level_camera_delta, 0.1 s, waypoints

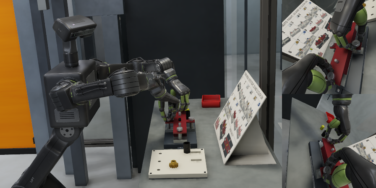R 78 614 1694, -1 100 0, 71 0 70, 16, tips 15 31 124, 23 63 125, 6 62 125, -10 41 58, -21 40 53. L 141 614 1812, 0 100 1, -67 -1 75, 16, tips 14 -31 124, 24 -62 125, 6 -62 125, -10 -41 58, -21 -40 52. Base. Camera 703, -2 28 96, 100 7 0

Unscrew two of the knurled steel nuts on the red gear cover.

R502499501501451499485t500518494i499491497m500492496r500500500l500501498 L500499499500451500486t503481494i498511496m500508497r500500500l500500500 B500500500
